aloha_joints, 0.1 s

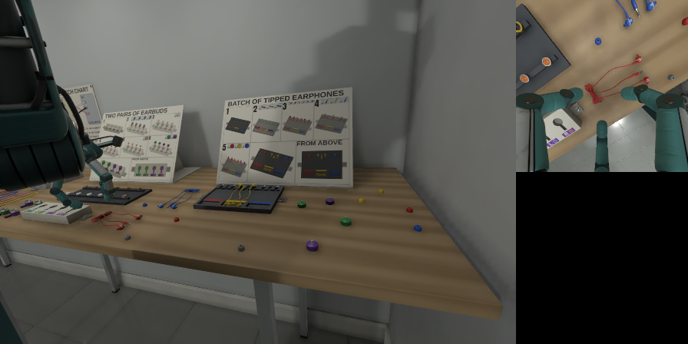R joints -118 26 86 -26 -81 -152, -87 448 61, 13 -3 -99, -10 -99 2, 64, tips 0 -40 147, 35 20 147, -35 20 147. Torso joints 685. Base. Camera 195 -172 255, 20 93 -30, 97 -24 -10
[-2.060, 0.446, 1.504, -0.455, -1.421, -2.655, 0.43, 0.000, -0.040, 0.147, 0.035, 0.020, 0.147, -0.035, 0.020, 0.147, 0.685, 0.000, 0.000, 0.000]

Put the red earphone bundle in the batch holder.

[-2.059, 0.445, 1.489, -0.458, -1.407, -2.644, 0.43, 0.000, -0.040, 0.147, 0.035, 0.020, 0.148, -0.034, 0.020, 0.147, 0.685, 0.000, 0.000, 0.000]
